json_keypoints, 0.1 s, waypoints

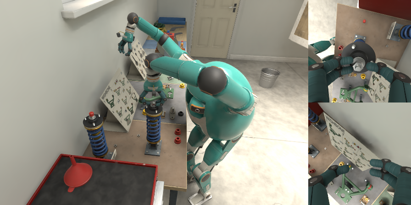R 381 -515 408, 36 6 -93, 17 -98 0, 42, tips 0 -30 129, 12 29 130, -12 29 130. L 403 -14 324, 0 0 -100, 90 -43 0, 26, tips 0 22 130, 12 -21 131, -12 -21 131. Base. Camera 741 686 895, -36 -73 -58, -90 44 0
{"right": {"points": [337.1, -523.2, 519.8, 375.4, -484.8, 408.3, 386.3, -545.9, 408.3], "thumb": [0.0, -30.4, 129.4], "index": [11.5, 28.9, 130.3], "middle": [-11.5, 28.7, 130.2]}, "left": {"points": [403.6, -13.7, 443.7, 424.4, -23.7, 323.7, 382.5, -3.8, 323.7], "thumb": [0.0, 22.4, 129.5], "index": [11.5, -21.1, 130.7], "middle": [-11.5, -21.2, 130.7]}, "base": [0.0, 0.0, 0.000]}

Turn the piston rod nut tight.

{"right": {"points": [337.0, -522.5, 520.1, 375.0, -483.5, 408.5, 386.0, -545.8, 408.5], "thumb": [0.0, -31.0, 129.4], "index": [11.5, 29.8, 129.5], "middle": [-11.5, 29.6, 129.7]}, "left": {"points": [403.8, -13.0, 444.1, 426.6, -11.2, 324.0, 380.6, -14.9, 324.1], "thumb": [0.0, 22.0, 129.1], "index": [11.5, -22.0, 130.6], "middle": [-11.5, -22.1, 130.4]}, "base": [-0.1, 0.0, 0.000]}
